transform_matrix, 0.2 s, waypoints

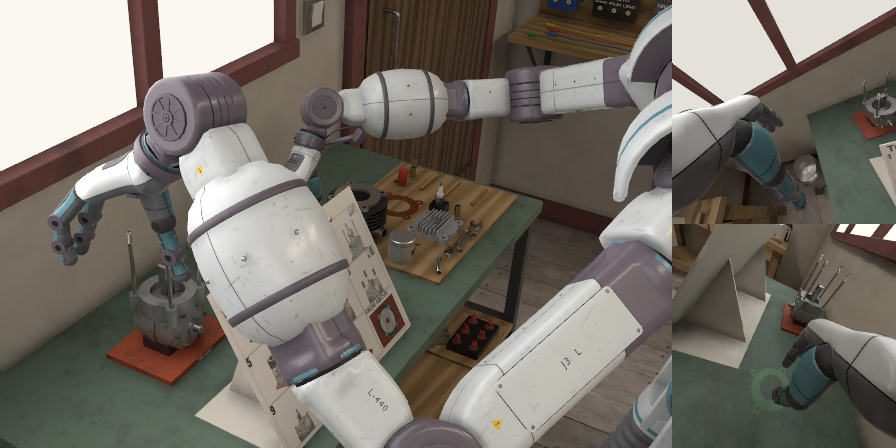R 700 -231 107, -11 4 -99, 38 92 0, 25, tips 21 27 153, 22 89 155, 9 55 93. L 690 419 440, 0 0 -100, -100 0 0, 119, tips 21 14 152, 30 -130 154, 6 -130 154. Base. Camera 178 1207 1038, 25 -82 -51, -95 -31 3
right matrix: -0.918 0.380 -0.113 0.700 0.377 0.925 0.045 -0.231 0.122 -0.002 -0.993 0.107; gripper: 0.025; thumb: 0.021 0.027 0.153; index: 0.022 0.089 0.155; middle: 0.009 0.055 0.093
left matrix: 0.000 -1.000 0.003 0.690 -1.000 0.000 0.000 0.419 0.000 -0.003 -1.000 0.440; gripper: 0.119; thumb: 0.021 0.014 0.152; index: 0.030 -0.130 0.154; middle: 0.006 -0.130 0.154
base: 0.000 0.000 0.000

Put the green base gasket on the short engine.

right matrix: -0.965 0.231 -0.123 0.705 0.228 0.973 0.038 -0.223 0.129 0.009 -0.992 0.080; gripper: 0.039; thumb: 0.021 0.016 0.153; index: 0.021 0.100 0.155
left matrix: 0.000 -1.000 0.003 0.691 -1.000 0.000 -0.001 0.419 0.001 -0.003 -1.000 0.440
